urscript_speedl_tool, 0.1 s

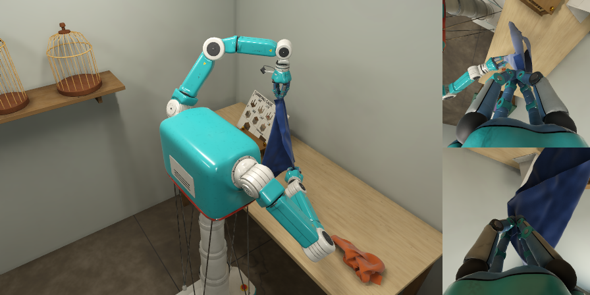R 324 1060 1253, 13 26 96, -70 -66 28, 0, tips 0 -8 125, 8 0 128, 0 4 125, -10 0 125. L 249 711 1362, 0 100 -1, -29 1 96, 0, tips 0 6 124, 5 0 124, 0 -4 127, -9 0 125. Base. Camera 1353, -1 59 81, 100 2 0

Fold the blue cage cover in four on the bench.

speedl(in_tool([-0.069, -0.030, -0.090, 0.01, 0.59, -0.11]), a=5) # right
rq_move(255) # right
set_thumb([0.000, 0.000, 0.000]) # right
set_index([0.000, 0.000, 0.000]) # right
set_middle([0.000, 0.000, 0.000]) # right
set_ring([0.000, 0.000, 0.000]) # right
speedl(in_tool([-0.009, 0.069, 0.030, 0.00, 0.00, 0.00]), a=5) # left
rq_move(255) # left
set_thumb([0.000, 0.000, 0.000]) # left
set_index([0.000, 0.000, 0.000]) # left
set_middle([0.000, 0.000, 0.000]) # left
set_ring([0.000, 0.000, 0.000]) # left
set_base([0.000, 0.000, 0.00])
